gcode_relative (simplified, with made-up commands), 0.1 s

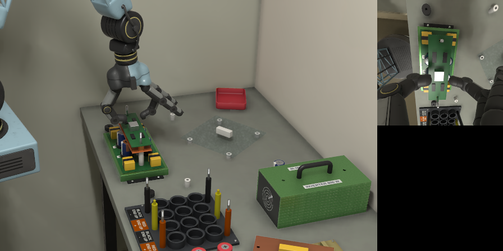R 500 60 116, 8 -2 -100, 97 -23 8, 36, tips 0 -30 158, 30 125 157, 0 29 160, -30 124 158. Base. Camera -179 -1329 922, 46 75 -47, 86 -52 2

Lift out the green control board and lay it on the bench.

G91 G1 X-0.6 Y-0.5 Z-4.4 A0.0 B0.0 C0.0 S28.6
M100 (thumb) 0.0 1.0 0.0
M100 (middle) 0.0 -2.2 0.0
